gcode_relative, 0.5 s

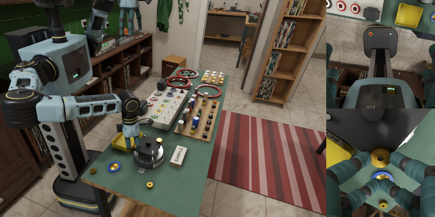R 483 -276 104, 1 0 -100, 46 -89 0, 18, tips 19 -17 131, 19 17 131, -19 5 127, -19 -6 128. L 411 0 510, 0 0 -100, 0 -100 0, 112, tips 19 66 131, 19 -66 131, -19 -66 131, -19 66 131. Base. Camera 703 -811 680, -14 82 -56, 98 19 3

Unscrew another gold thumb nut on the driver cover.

T1 G91 G1 X16.8 Y-6.6 Z0.3 A-0.1 B0.1 C56.9 S17.2
T1 M100 (thumb) 0.0 -13.4 4.3
T1 M100 (index) 0.0 18.3 7.3
T1 M100 (middle) 0.0 7.5 3.3
T1 M100 (ring) 0.0 -7.6 3.3
